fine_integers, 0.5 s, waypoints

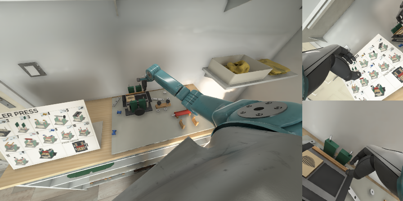R 607 -352 1001, 2 15 -99, 94 -35 -3, 9, tips 15 29 124, 16 65 126, 7 42 72. L 449 294 1184, 43 -20 -88, -80 37 -47, 40, tips 15 -19 124, 24 -75 125, 6 -74 125. Base. Head -36 47. Camera 94 -47 1503, 55 -40 -73, -59 -81 0
60742,-35202,100106,-24869,-17230,-1559,945,1513,2877,12417,1551,6466,12569,666,4177,7196,44938,29368,118439,-15144,23706,-5967,4016,1520,-1939,12442,2364,-7470,12520,618,-7440,12517,0,0,0,-6295,8208

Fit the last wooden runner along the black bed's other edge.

60730,-35186,100684,-24870,-17232,-1552,1135,1502,2859,12424,1552,6653,12567,571,4312,7471,44934,29368,118436,-15146,23706,-5967,3999,1522,-1901,12457,2362,-7398,12567,665,-7444,12538,-7,-17,-2,-6291,8208
